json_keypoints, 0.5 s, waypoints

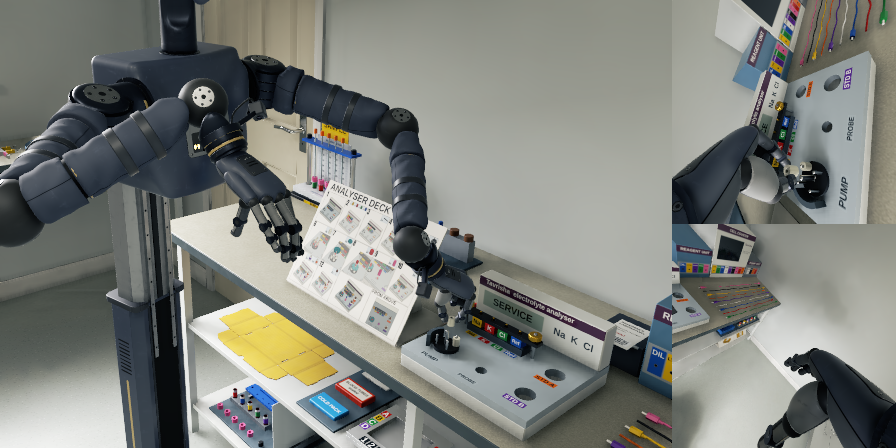R 487 -257 459, 0 0 -100, 100 0 0, 96, tips 15 -12 123, 21 106 124, 4 106 125, -13 107 122, -28 104 102. L 595 229 137, -17 26 -95, -82 -57 -1, 4, tips 15 -33 124, 17 -57 126, 7 -45 63, -10 -43 56, -22 -42 51. Base. Camera 1116 -1002 894, -52 76 -39, 82 57 3
{"right": {"points": [486.9, -257.3, 578.6, 428.8, -257.3, 458.7, 544.8, -257.4, 458.6], "thumb": [15.0, -12.1, 123.0], "index": [21.1, 105.6, 124.2], "middle": [4.0, 106.3, 125.3], "ring": [-12.5, 106.7, 121.6], "little": [-28.1, 104.4, 102.2]}, "left": {"points": [615.1, 197.7, 250.9, 585.2, 222.4, 136.7, 604.7, 235.8, 137.0], "thumb": [15.5, -32.7, 124.4], "index": [16.5, -57.3, 125.7], "middle": [6.7, -45.4, 63.0], "ring": [-10.0, -43.2, 55.7], "little": [-21.8, -41.6, 50.8]}, "base": [0.0, 0.0, 0.000]}

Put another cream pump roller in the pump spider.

{"right": {"points": [486.9, -256.5, 578.9, 428.9, -256.5, 459.0, 544.9, -256.6, 458.9], "thumb": [14.9, -12.0, 123.1]}, "left": {"points": [614.0, 185.5, 226.2, 586.7, 211.5, 111.8, 603.5, 222.4, 112.0], "thumb": [17.1, -44.6, 121.2], "index": [18.0, -46.1, 121.5], "middle": [6.6, -44.6, 63.7], "ring": [-10.1, -43.5, 55.6], "little": [-21.4, -41.6, 50.7]}}
